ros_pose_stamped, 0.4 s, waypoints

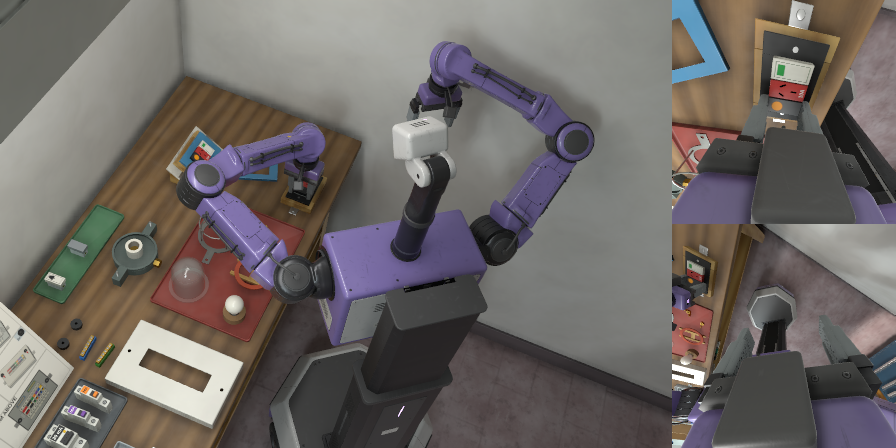R 383 -183 326, 0 0 -100, 0 -100 0, 94. L 444 107 44, 0 0 -100, -62 -79 0, 43. Base. Camera -673 545 1632, 51 -26 -82, -29 -95 12
right_pose: {position: {x: 0.3826, y: -0.1832, z: 0.3263}, orientation: {x: -1.000, y: -0.001, z: 0.000, w: 0.000}}
right_gripper: {position: 0.0940}
left_pose: {position: {x: 0.4441, y: 0.1073, z: 0.0437}, orientation: {x: -0.945, y: 0.326, z: -0.001, w: 0.000}}
left_gripper: {position: 0.0427}
base: {forward: 0.0000, left: 0.0000, turn_left: 0.000}

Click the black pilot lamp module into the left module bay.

right_pose: {position: {x: 0.3828, y: -0.1831, z: 0.3263}, orientation: {x: -1.000, y: -0.001, z: 0.000, w: 0.000}}
left_pose: {position: {x: 0.4440, y: 0.1072, z: 0.0305}, orientation: {x: -0.945, y: 0.328, z: -0.001, w: 0.000}}
left_gripper: {position: 0.0331}
